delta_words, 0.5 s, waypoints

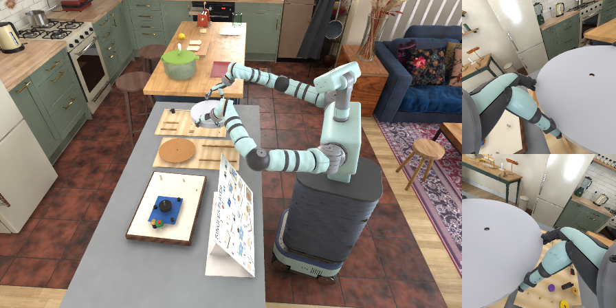R -78 833 1325, -6 91 -41, -98 3 21, 81, tips 9 -9 103, 20 92 103, 6 90 105. L -106 833 1120, 5 91 42, 100 -2 -6, 81, tips 12 11 103, 21 -91 103, 5 -89 105. Base. Camera 1089, 1 68 74, 100 -1 0

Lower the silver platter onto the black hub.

R right 1 up 2 near 9 tipnear 1 ccw 1 tipleft 1 close 7t519512502i509491502m500500500 L right 4 up 2 away 11 tipaway 0 close 6t526478502i504518504m500500500 B504534506
